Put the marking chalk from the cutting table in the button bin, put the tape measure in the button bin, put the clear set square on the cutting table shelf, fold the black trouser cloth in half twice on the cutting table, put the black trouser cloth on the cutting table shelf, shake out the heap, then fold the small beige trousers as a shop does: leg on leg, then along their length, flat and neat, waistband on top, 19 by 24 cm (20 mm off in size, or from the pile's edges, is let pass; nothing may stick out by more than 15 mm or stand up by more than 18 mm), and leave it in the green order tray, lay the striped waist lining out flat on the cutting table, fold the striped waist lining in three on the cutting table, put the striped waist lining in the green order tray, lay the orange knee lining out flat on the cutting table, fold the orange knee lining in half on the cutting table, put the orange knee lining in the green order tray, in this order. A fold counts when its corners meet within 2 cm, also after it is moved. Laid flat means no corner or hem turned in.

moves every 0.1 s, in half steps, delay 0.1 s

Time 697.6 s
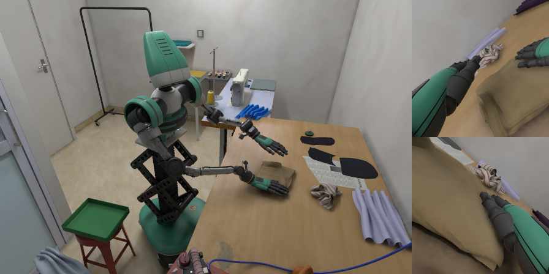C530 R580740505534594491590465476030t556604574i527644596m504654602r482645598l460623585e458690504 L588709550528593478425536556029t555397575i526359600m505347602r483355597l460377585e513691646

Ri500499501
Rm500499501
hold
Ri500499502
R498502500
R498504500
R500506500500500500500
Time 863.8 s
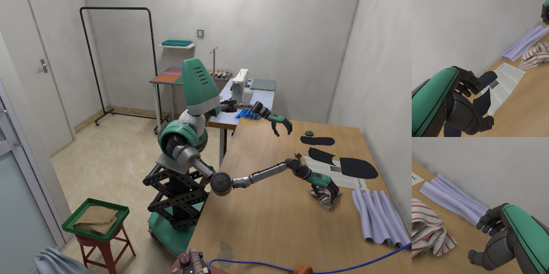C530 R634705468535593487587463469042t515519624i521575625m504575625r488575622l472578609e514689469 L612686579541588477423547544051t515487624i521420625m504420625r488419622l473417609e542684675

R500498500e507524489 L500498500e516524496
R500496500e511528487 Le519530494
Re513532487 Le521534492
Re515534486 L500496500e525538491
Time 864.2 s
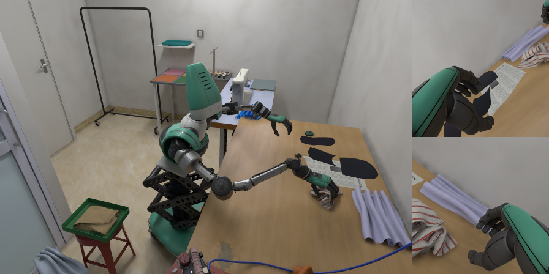C530 R634705468535593488587463469042t515519624i521575625m504575625r488575622l472578609e515693467 L612686579541588477423547544051t515487624i521420625m504420625r488419622l473417609e544688674

Re515536486 Le527538489
R498498500e515534488 L500498500e527538489
R500498500e515530490 L500498500e525534489
R500498500e513524493 Le521528490
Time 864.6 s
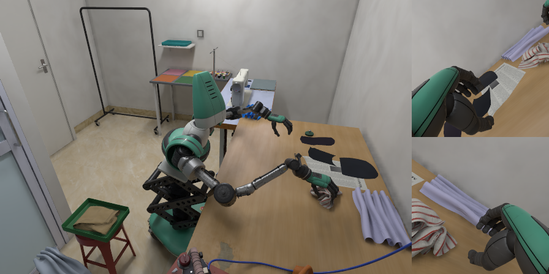C530 R634705468535593488587463469042t515519624i521575625m504575625r488575622l472578609e518701464 L613686579541588477423547544051t515487624i521420625m504420625r488419622l473417609e550696672

R500500500e510518495 L500500500
hold
hold
hold
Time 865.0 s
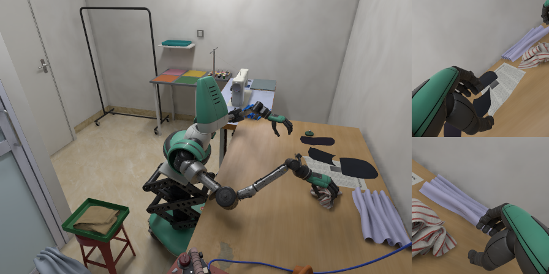C530 R635705468535593487587463469042t515519624i521575625m504575625r488575622l472578609e520705463 L613686579541588477423547544051t515487624i521420625m504420625r488419622l473417609e553701670

R508510503502502504500t500499500i500501500m500501500r500501500l500501500
R521520504503506510500
R533526505506508515500
R541530508508510519500
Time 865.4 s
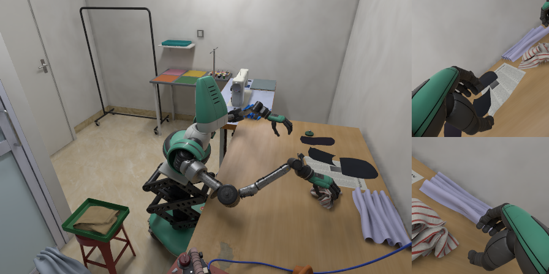C530 R637707469531594488588467466043t515518624i521576625m504576625r488576622l472578609e523703465 L613686579541588477423547544051t515487624i521420625m504420625r488419622l473417609e553700670

R545534509508512521500 L498500500
R543536508508512521500
R537540506508512519500
R529544505508512515500
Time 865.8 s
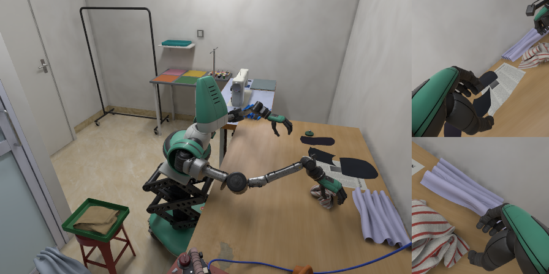C530 R646715470515599493589484457043t515518624i521576625m504576625r488576622l472579609e533696478 L613686579541588477423547544051t515487624i521420625m504420625r488419622l473417609e553700670

R523540504505510512500
R514530503503506508500
R504514504500504504500
R500504500
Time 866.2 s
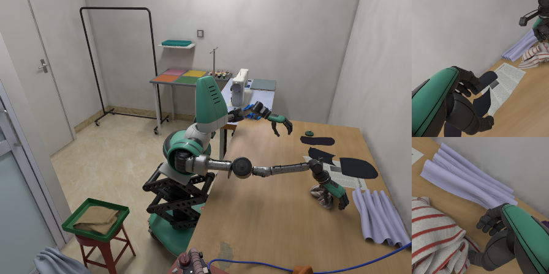C530 R649722471506600497587493451043t515518624i521576625m504576625r488576622l472579609e540686494 L613686579541588477423547544051t515487624i521420625m504420625r488419622l473417609e553700670

hold
hold
R500504500
R500508498
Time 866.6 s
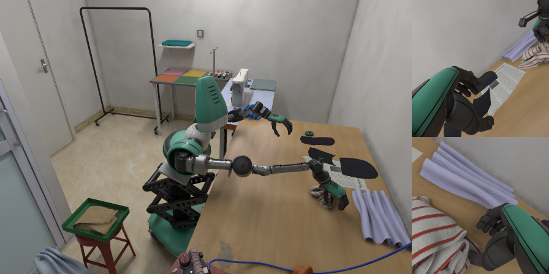C530 R649722471506600496587493450043t515518624i521576625m504576625r488576622l472579609e541685496 L613686579541588477423547544051t515487624i521420625m504420625r488419622l473417609e553700670

R500510496
R498510496
R498510498
R498508498
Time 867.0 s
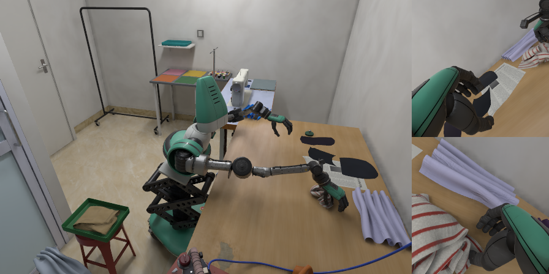C530 R649725470506600496587493450043t515518624i521576625m504576625r488576622l472579609e541686495 L613686579541588477423547544051t515487624i521420625m504420625r488419622l473417609e553700670

R500504500
hold
hold
hold
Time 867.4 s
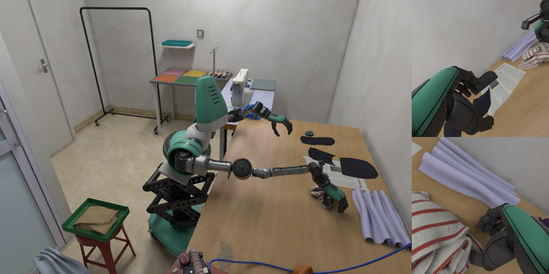C530 R649726470506600496587493450043t515518624i521576625m504576625r488576622l472579609e540687494 L613686579541588477423547544051t515487624i521420625m504420625r488419622l473417609e553700670

R500502502
R500504500
hold
R498500500
hold
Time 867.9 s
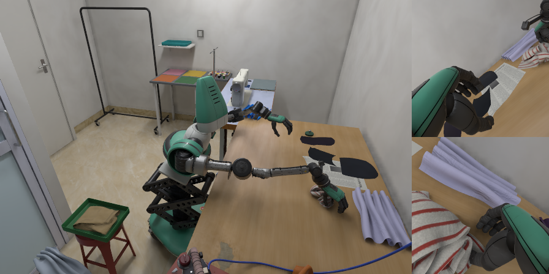C530 R649726470506600496587493451043t515518624i521576625m504576625r488576622l472579609e540687494 L613686579541588477423547544051t515487624i521420625m504420625r488419622l473417609e553700670

hold
R498502500500500502500
R496504500502500504500
R496504502502500504500
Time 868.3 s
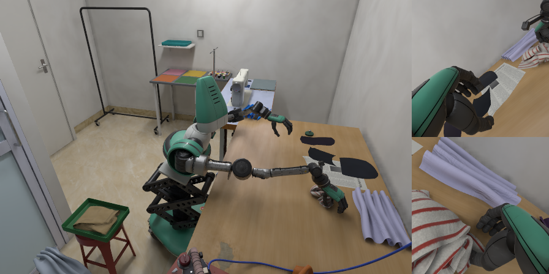C530 R649727470505600497587494450043t515518624i521576625m504576625r488576622l472579609e540688494 L613686579541588477423547544051t515487624i521420625m504420625r488419622l473417609e553700670

R496504502502500504500
hold
hold
hold
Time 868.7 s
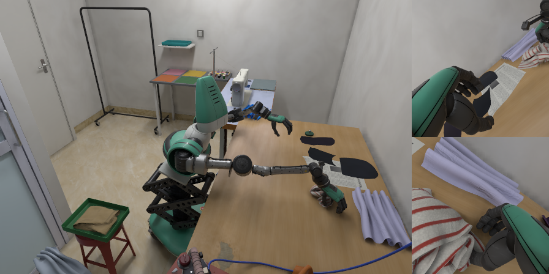C530 R648727471504600498587496450043t515518624i521576625m504576625r488576622l472579609e541685497 L612686579541588477423547544051t515487624i521420625m504420625r488419622l473417609e553700670

R498502500t500502500i500498500m500498500r500497500l500498500
R498502500500500502500t500504500i500496500m500496500r500494500l500496500
R498502500i500496500m500496500
R498502502t500504500i500496500m500496500r500494500l500496500e502504496
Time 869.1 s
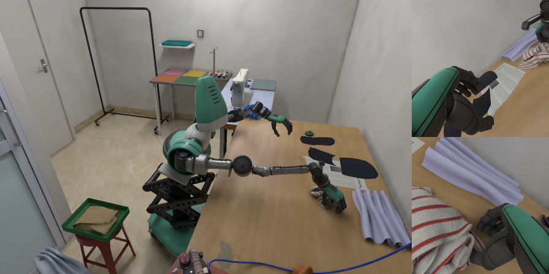C530 R648727471503600498587497450038t515520624i521573625m504574625r488572622l472576609e541685497 L612686579541588477423547544051t515487624i521420625m504420625r488419622l473417609e553701670

R498502502500500502500i500496500m500496500r500494500l500496500e497510490
R498502500t500503500i500496500m500496500r500494500l500496500e499508492
R498502500t500503500i500496500m500496500r500494500l500495500e499508492
R496502500t500503500i500496500m500496500r500494500l500495500
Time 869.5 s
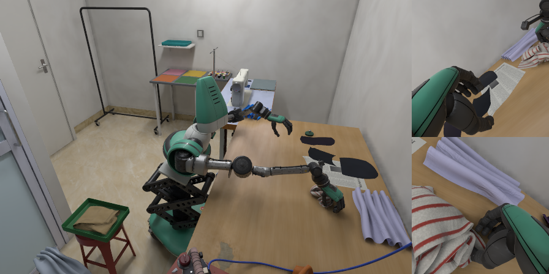C530 R647727471501600499587498450030t515524624i521568625m504569625r488565622l472571609e541686496 L612686579541588477423547544051t515487624i521420625m504420625r488419622l473417609e553701670

R496502502502500502500t500503500i500496500m500496500r500494500l500495500
R496502500t500503500i500496500m500496500r500494500l500494500
R498502502t500503500i500496500m500496500r500494500l500494500
R496502500t500503500i500496500m500496500r500494500l500494500
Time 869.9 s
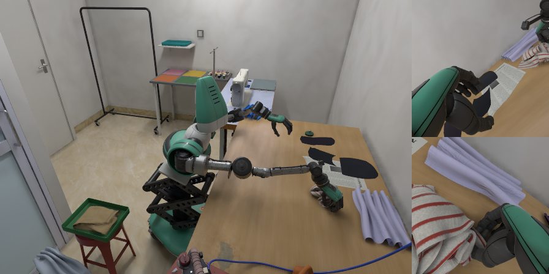C530 R646727472500600500587499450022t515527624i521564625m504564625r488558622l472564610e541687495 L612686579541588477423547544051t515487624i521420625m504420625r488419622l473417609e553701670

Rt500503500i500496500m500496500r500494500l500494500
Rt500503500i500496500m500496500r500494499l500494500
Rt500503500i500496500m500496500r500494499l501494500
Rt500504500i500496500m500496500l501494500
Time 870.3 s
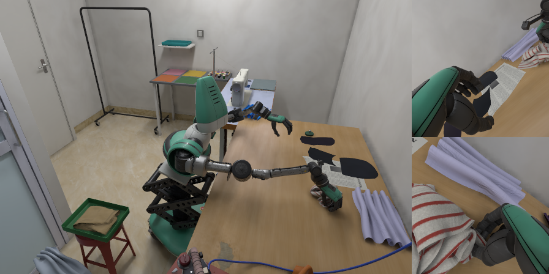C530 R646728472500600500587499450014t515530624i521559625m504559625r487551622l472557610e540689492 L612686579541588477423547544051t515487624i521420625m504420625r488419622l473417609e553701670

Ri500496500m500496500r500497500l500494500
Rt500504500i500495500m500496500l500495500
Rt500504500i500495500m500495500
Rt500504500i500495500m500495500
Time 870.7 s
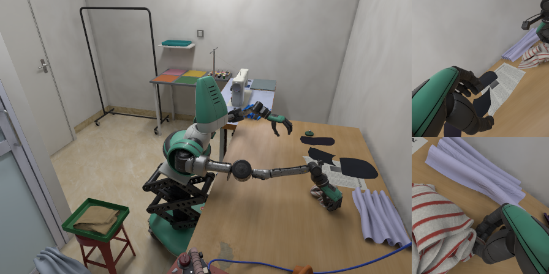C530 R646728472500600500587499450007t515533624i521555625m504555625r487547621l472551610e540689492 L612686579541588477423547544051t515487624i521420625m504420625r488419622l473417609e553701670

Rt500504500i500495499m500495500
Rt500504500i500495499m500495500
Rt500504500
Rt500505500
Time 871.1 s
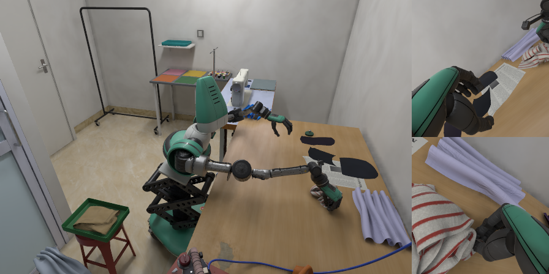C530 R646727472500600500587499450000t515537624i521550625m504549625r487547621l472549610e540689492 L612686579541588477423547544051t515487624i521420625m504420625r488419622l473417609e553701670

Rt500503500i500498500
R500500500t501511496i499493497m500497498
R496488500500498498500t502523491i498487495m501493497
R490472501497498494500t504533484i497482491m501490495
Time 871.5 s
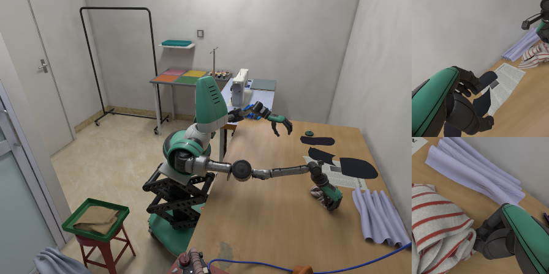C530 R646727472500600500587500451000t515537625i521549625m504547625r487547621l472549610e540689492 L612686579541588477423547544051t515487624i521420625m504420625r488419622l473417609e553701670

R482454500495496492500
R474442503495494490500
R470438505495494488500
R468442505495494490500
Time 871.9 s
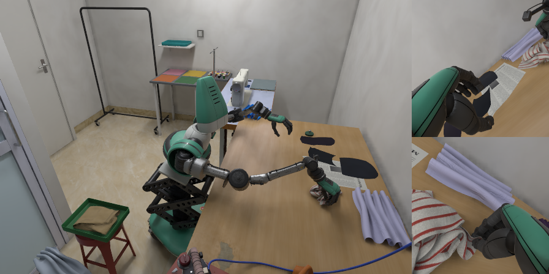C530 R642717473507600496588492454000t516540624i523549625m505545625r487547621l472549610e536694482 L612686579541588477423547544051t515487624i521420625m504420625r488419622l473417609e553701670

R466444506497494490500
R466442506497494490500
R464442506495494490500
R465444508495494490500m500494496
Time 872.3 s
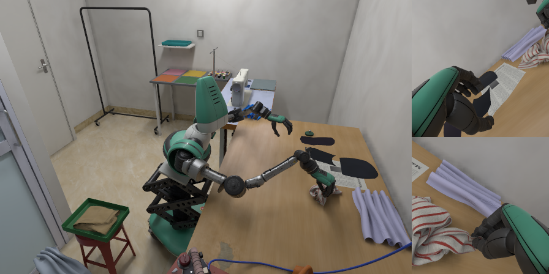C530 R635705474515599493589484458000t516541624i523549625m505544624r487547621l472549610e530697473 L613686579541588477423547544051t515487624i521420625m504420625r488419622l473417609e553701670

R465446510497494490500
R465446512497494490500
R463448514495494490500
R461448514495494490500
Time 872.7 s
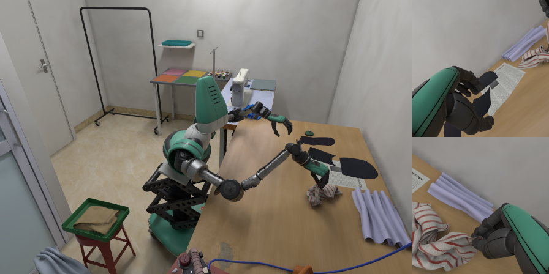C530 R628694476523597491589476463000t516541624i523549625m505544624r487547621l472549610e526697468 L613686579541588477423547544051t515487624i521420625m504420625r488419622l473417609e553701670

R461448514497492490500e481492476
R461450516497492490500
R461450516497494490500
R463450516497494490500
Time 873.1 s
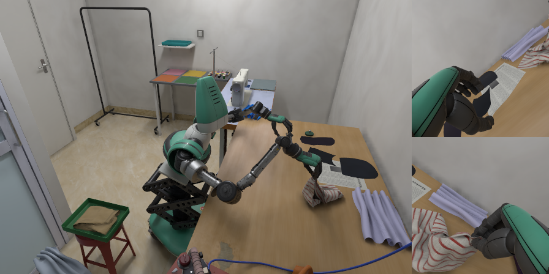C530 R621684479529595489589469468000t516541624i523549625m505544624r487547621l472549610e522696463 L612686579541588477423547544051t515487624i521420625m504420625r488419622l473417609e553701670

R469460511497494492500
R477472508497496494500
hold
hold
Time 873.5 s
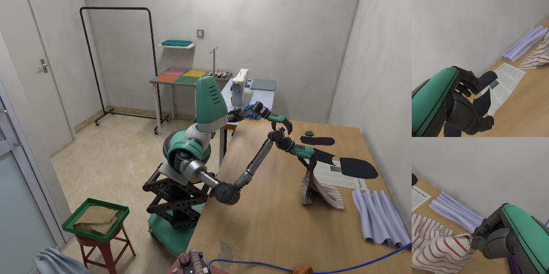C530 R615675482536593488588462472000t516541624i523549625m505544624r487547621l472549610e520695460 L612686579541588477423547544051t515487624i521420625m504420625r488419622l473417609e553701670

R500500500
hold
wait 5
R498492500 L498492500
R496480500500500498500e499490508 L496480502e498492496
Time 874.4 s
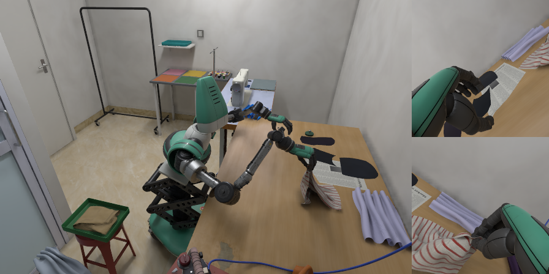C530 R615676482536593488588462472000t516541624i523549625m505544624r487547621l472549610e520695460 L613686579541588477423547544051t515487624i521420625m504420625r488419622l473417609e553701670

R496464500e496478517 L496466502500500498500e493480495
R494452503e492464519 L496454502e487466495
R494450503e492458521 L496452500e489462491
R498444500500500498500e492452521 L498446500e491458489
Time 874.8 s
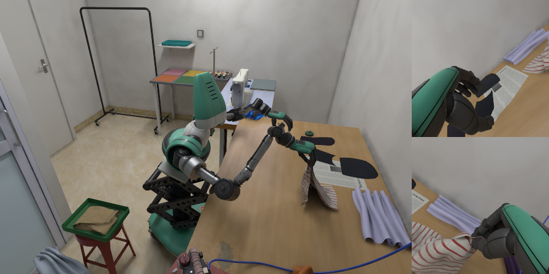C530 R614668482537592488588462472000t516541624i523549625m505544624r487547621l472549610e520690463 L612679579541588477424548544051t515487624i521420625m504420625r488419622l473417609e553697669

R500444498e492450521 L500446500500500500500e491458489
R500452500e490452517 L500452500e487456493
R500454500e490452517 L498454500e487456495
R500456500e490452515 L500456500e487458495
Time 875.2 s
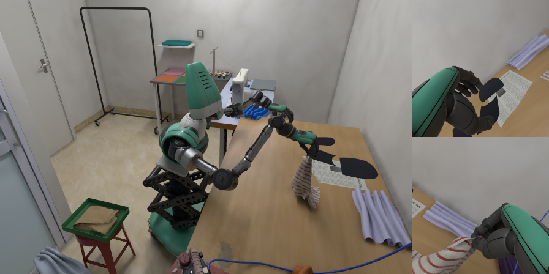C530 R614656482537592488588461472000t516541624i523549625m505544624r487547621l472549610e518680468 L612668579542588477424548544051t515487624i521420625m504420625r488419622l473417609e551687667

R500458500e490454515 L500456500e489458495
R500462500e489456513 L500462500e488460497
R500462500e492456515 L500462500e487460495
R500460500e492454515 L500460498e489460495
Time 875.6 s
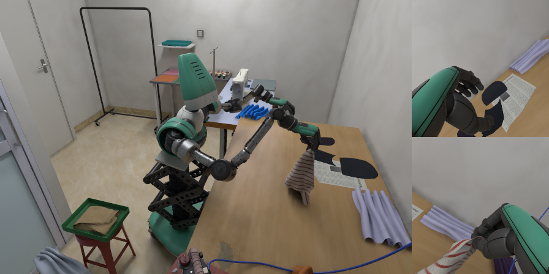C530 R614647482537592488588461472000t516541624i523549625m505544624r487547621l472549610e516670471 L612659579542588477424548544051t515487624i521420625m504420625r488419622l473417609e548678666

R500460500e492454515 L500458500e489458495
R500460500500500500500e494454515 L500460500e489460495
R502462500e494456515 L500460500e489462495
R502462500e494456515 L502462500e491462493
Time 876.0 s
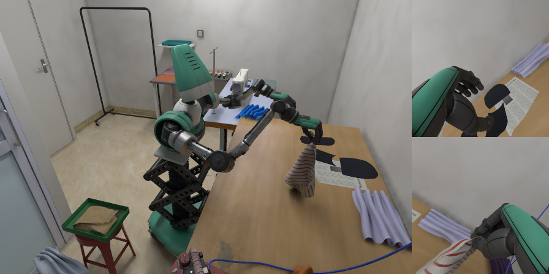C530 R614639482537592488588461472000t516541624i523549625m505544624r487547621l472549610e514660474 L612650579542588477424548544051t515487624i521420625m504420625r488419622l473417609e546669664

R502462500e494456517 L502462500e491462493
R500462500500500500500e494458517 L500462500e491462491
R500468498e494462517 L500466500e491466493
R502478498500500502500e496470515 L502476500500500502500e491472493
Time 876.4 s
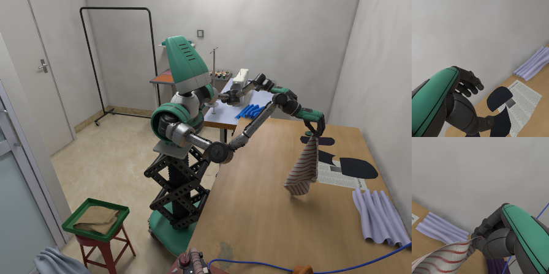C530 R615632482537592488588461472000t516541624i523549625m505544624r487547621l472549610e513651477 L612643579541588477424548544051t515487624i521420625m504420625r488419622l473417609e544662663

Re499484512 L502490498e495488492
Le499500494
R502500500
hold
